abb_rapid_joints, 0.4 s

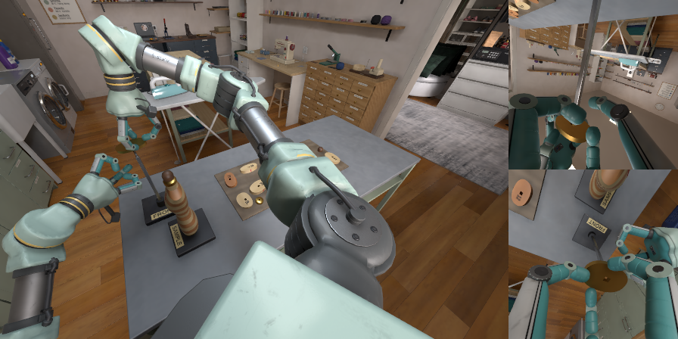R joints 98 40 -74 73 -136 133 104, 587 -291 292, 6 11 -99, 48 87 12, 37, tips 0 -14 129, 30 14 138, -29 13 135. L joints 48 -7 -37 76 -130 49 87, 611 -235 222, 37 -92 -14, 64 36 -68, 10, tips 0 0 146, 17 -9 108, -16 -10 108. Torso joints 416. Base. Head -59 42. Camera 71 -74 597, 38 -63 -67, -85 -52 0
T_ROB_R: MoveAbsJ [97.9,40.2,-74.5,72.8,-136.2,133.1,104.2], vmax, fine, tool0;
T_ROB_R: g_MoveTo 36.8;
T_ROB_R: Set_thumb [0.0,-14.5,129.0];
T_ROB_R: Set_index [30.3,13.7,137.6];
T_ROB_R: Set_middle [-28.9,12.6,135.4];
T_ROB_L: MoveAbsJ [47.7,-6.9,-37.5,76.3,-130.0,49.5,86.9], vmax, fine, tool0;
T_ROB_L: g_MoveTo 9.5;
T_ROB_L: Set_thumb [0.0,0.3,146.4];
T_ROB_L: Set_index [16.6,-9.5,108.5];
T_ROB_L: Set_middle [-16.2,-9.5,107.9];
Set_torso [416.0];
Set_base [0.0,0.0,0.0];
Set_head [-58.8,42.1];

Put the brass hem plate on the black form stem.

T_ROB_R: MoveAbsJ [97.9,40.2,-74.4,72.9,-136.1,133.1,104.2], vmax, fine, tool0;
T_ROB_R: g_MoveTo 22.0;
T_ROB_R: Set_thumb [0.0,-14.6,129.2];
T_ROB_R: Set_index [19.6,11.8,134.0];
T_ROB_R: Set_middle [-18.3,11.1,131.3];
T_ROB_L: MoveAbsJ [47.6,-6.6,-37.5,77.1,-130.5,49.9,87.6], vmax, fine, tool0;
T_ROB_L: g_MoveTo 9.6;
T_ROB_L: Set_index [16.5,-9.8,108.2];
T_ROB_L: Set_middle [-16.2,-9.5,108.3];
Set_base [0.1,0.1,0.0];
